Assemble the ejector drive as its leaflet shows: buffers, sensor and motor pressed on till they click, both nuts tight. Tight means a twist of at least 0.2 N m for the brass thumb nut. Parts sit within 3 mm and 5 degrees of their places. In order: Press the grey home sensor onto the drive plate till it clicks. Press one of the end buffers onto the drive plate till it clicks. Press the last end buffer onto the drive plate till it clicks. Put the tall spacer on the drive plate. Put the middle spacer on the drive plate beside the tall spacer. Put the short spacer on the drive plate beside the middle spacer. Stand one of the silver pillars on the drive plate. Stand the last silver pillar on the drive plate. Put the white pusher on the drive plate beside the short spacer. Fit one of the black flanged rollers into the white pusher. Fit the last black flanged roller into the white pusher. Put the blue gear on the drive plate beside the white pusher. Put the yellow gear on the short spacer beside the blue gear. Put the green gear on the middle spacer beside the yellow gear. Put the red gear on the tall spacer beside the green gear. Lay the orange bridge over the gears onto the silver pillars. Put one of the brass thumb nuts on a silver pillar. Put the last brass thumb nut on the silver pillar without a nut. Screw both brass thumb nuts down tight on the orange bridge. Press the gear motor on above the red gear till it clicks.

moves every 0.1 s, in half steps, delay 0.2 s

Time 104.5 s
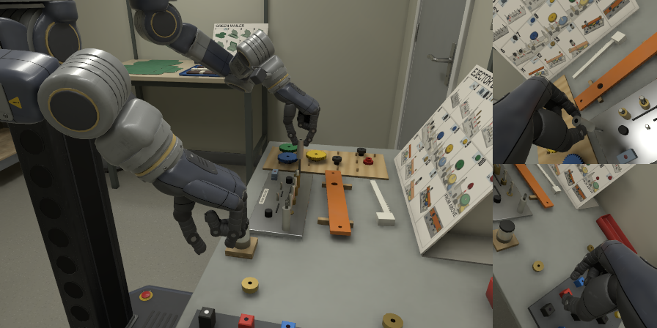C524 R488572347500600500596500528012t515528624i515567626m506543574r490541566l479539559e387512332 L531581457500600500403500524003t515466624i516441626m507455563r490457556l478458551e494556537

L499544502e482514509
L499538502e483514507
L498528501t502490497i502510496
L498516501t500497499i500503499
L499506502t500501500i500499500
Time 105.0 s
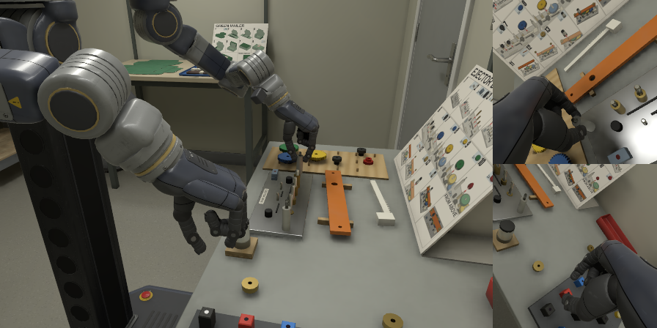C524 R488572347500600500596500528012t515528624i515567626m506543574r490541566l479539559e387512332 L531592457500600500403500524003t515466624i516441626m507455563r490457556l478458551e490560538

Lt500502500i500498500
Lt500503500i500497500
Lt500504500i499496500
hold
Lm500499503r500501502l500500502
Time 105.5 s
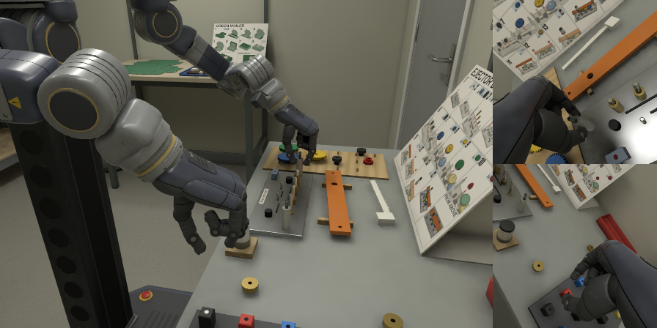C524 R488572347500600500596500528012t515528624i515567626m506543574r490541566l479539559e387512332 L531593457500600500403500524010t515470624i515436626m507455563r490457556l478458551e489561539

Li500499500m500501506r500502506l501502505
Lm500503507r500502504l500501503
Lm499502507r500502507l501502505
Lm499499504l500501504
Lm499499504r500501505
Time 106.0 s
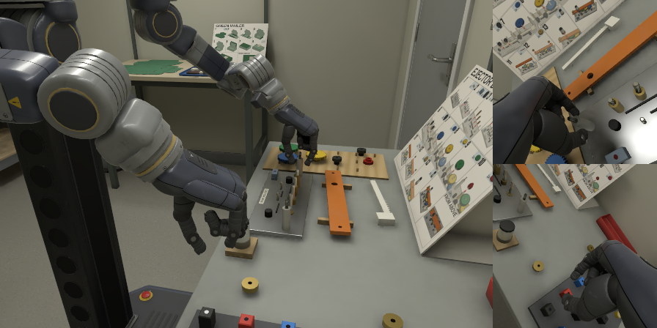C524 R488572347500600500596500528012t515528624i515567626m506543574r490541566l479539559e387512332 L531593457500600500403500524011t515471624i515435626m507457571r490460562l478460556e489561539

R501500504t500495501i500504500 L499496504
R518504518498494499500t500493501i500506500 L496480516499502498500l501500501
R541510536498488499500 L493460533499508498500m500500501
R565514554496478499500e584504472 L490450561500520500500
R579518567491470496500e609506473 L487446587501532502500e444462589
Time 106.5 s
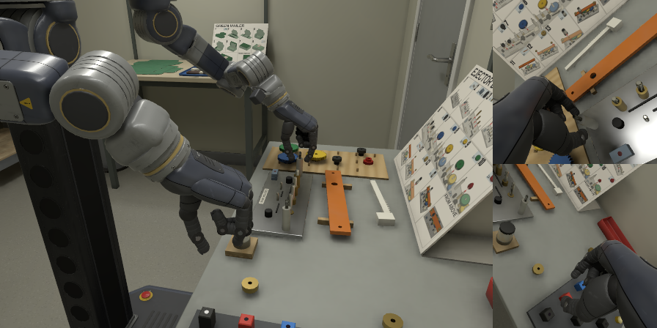C524 R493573350500600499595500532020t515522625i515571626m506543574r490541566l479539559e392512329 L530588460501600500404501527011t515471624i515435626m506456574r490460566l479461559e488559542

R585520573490464495500e617514481 L485448602499540502500e418452598
R585520573490460495500e623522492 L482450605498544501500
R585520571490456493500e617530502 L481452601498542501500
R587520571491454490500e614536513 L483456594500538500500
R587522571493452490500e613536524 L489474572500526500500
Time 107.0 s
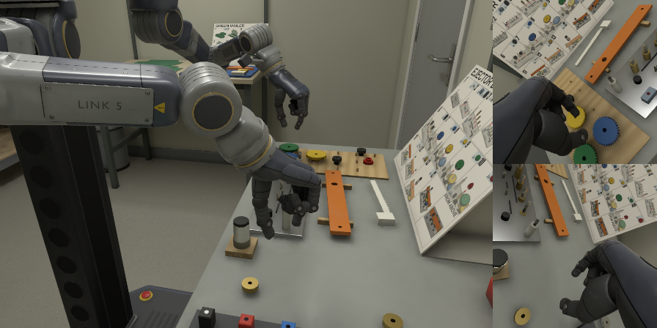C524 R519580371507599491574501567022t515521625i515572626m506543574r490541566l479539559e424517326 L526574489500600500421500562011t515471624i515435626m506456574r490460566l479461559e466548565

R586522569493452490500e607538534 L494494543500512500500
R586522569492454488500e602540544 L497502520501504502500
R584522570494454487500e601536554 L498502507
R584522568494456487500e597532564
R584522568497460488500e594530575 L498498501500500500500
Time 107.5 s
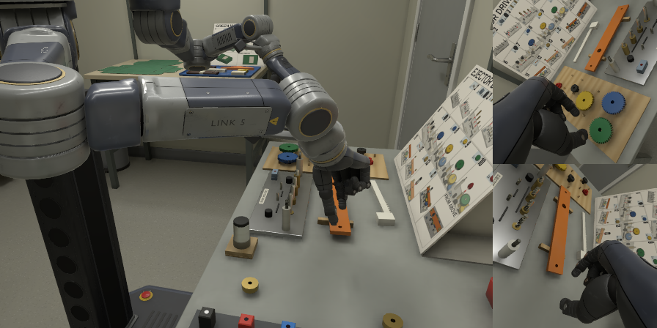C524 R545586390521597491538500593022t515521625i515572626m506543574r490541566l479539559e454527336 L525572497500600500427500569011t515471624i515435626m506456574r490460566l479461559e456545570

R584522568499464490500
R580522562499470490500
R559524546498480492500
R534522526498490494500 L496500499
R513514509499496496500
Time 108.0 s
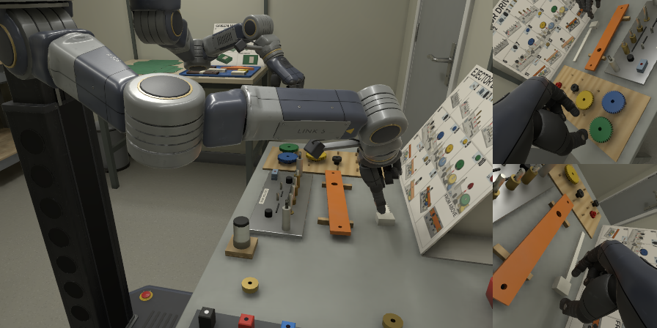C524 R565593407530595497511500599022t515521625i515572626m506543574r490541566l479539559e477534359 L525572498500600500428500569011t515471624i515435626m506456574r490460566l479461559e456545570

hold
hold
R499498498
hold
hold
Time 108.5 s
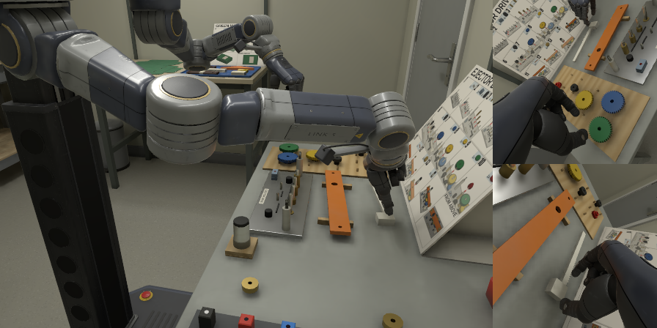C524 R566594407531595497510500600022t515521625i515572626m506543574r490541566l479539559e478535362 L525572497500600500427500569011t515471624i515435626m506456574r490460566l479461559e456545570

hold
L498498499
R495498497 L497498497
R495498495
hold
L498498499
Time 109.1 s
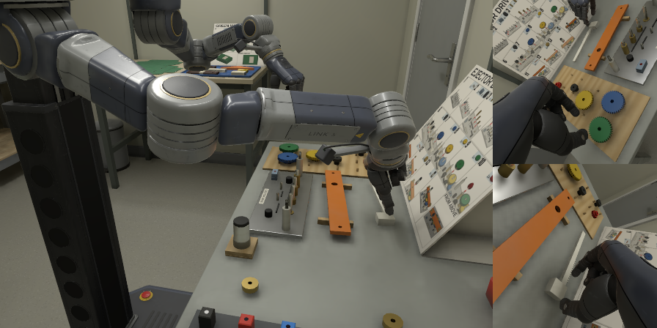C524 R566594407531595497510500600022t515521625i515572626m506543574r490541566l479539559e478535361 L525572497500600500427500569011t515471624i515435626m506456574r490460566l479461559e456545570

hold
hold
R500516500
R501532502502502499500t500503500i500498500
R501532502t501507499i501494499
R498524499500500500500t500505500i500496500
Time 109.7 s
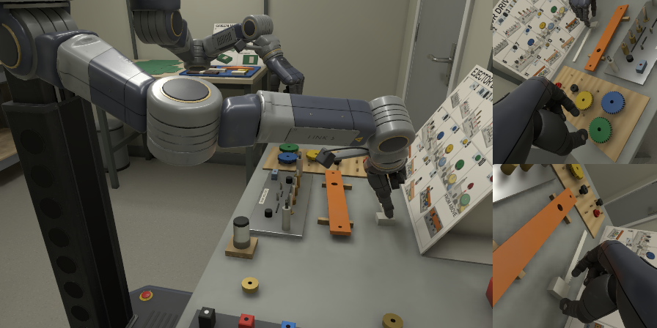C524 R567598407531595497510500599022t515521625i515572626m506543574r490541566l479539559e478537363 L525572497500600500427500569011t515471624i515435626m506456574r490460566l479461559e456545570

R498514499t500506500i500495500
Ri500496500
Rt500500499i500495500
Rt500499500i500495500
Ri500497500
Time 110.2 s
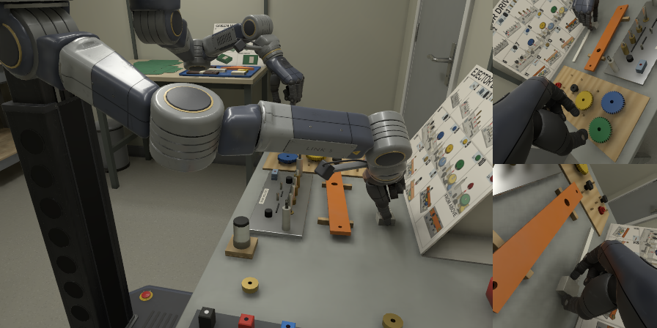C524 R567601407531595497510500599012t515527625i516566625m506543574r490541566l479539559e478539364 L525572497500600500427500569011t515471624i515435626m506456574r490460566l479461559e456545570

Rt501507499i500497499
R496496499t501510498i500496498m500500497r500500497l500501498e502492499
R491478498l501500497e499484488
R483458499t501509498i501494498m500500497r500500497 L498498499
R459450495500502500500i501492498m500500497r500500497l501500498
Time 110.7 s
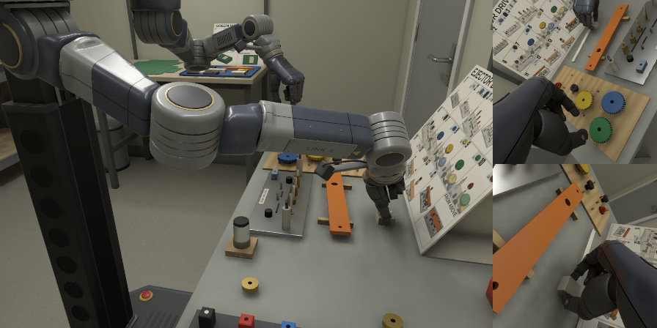C524 R566599407531595497510500599010t515529624i515565625m506543571r490541563l479539557e478537363 L525572497500600500427500569011t515471624i515435626m506456574r490460566l479461559e456545570

R432450494501504502500m500500497l500500498
R410454492501506502500i501491498m500500497r500500497l500500498e441476423
R398462492501506502500t501509498i502490498m500500497r500500497l500500498e433474426
R394466493502506501500t501511497i502488497m500500497l500501498e429480435
R395468495502506501500t501512497i502487496m500500497r500501497l500501498e427476442
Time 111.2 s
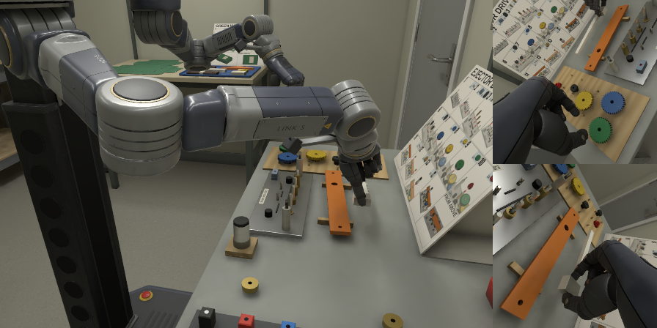C524 R544587406530595495515500599010t515529624i516564625m507543567r490540559l479539554e464531344 L525572497500600500427500569011t515471624i515435626m506456574r490460566l479461559e456545570

R396468494501506502500t501514497i502486496m500500497
R396468494501506502500t501514496m500501498l500501498
R401476495501506502500m500501498r500501499e430480466
R409488495501506502500m500501499l500501499e434482473
R428512496e447494482
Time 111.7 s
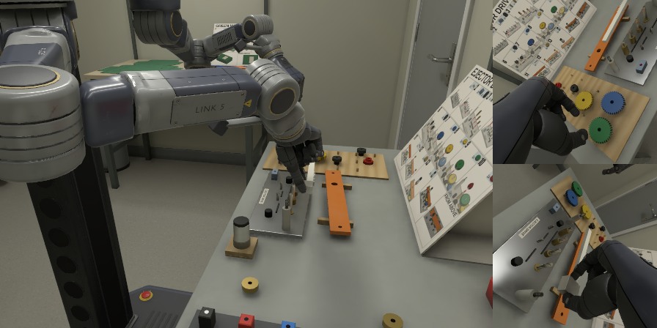C524 R519580404529595494521500598010t514530624i516564626m507544563r490541557l478541551e443525331 L525572497500600500427500569011t515471624i515435626m506456574r490460566l479461559e456545570

R451534497r499501499l500501500
R475542499
R492538500
R496524501
hold
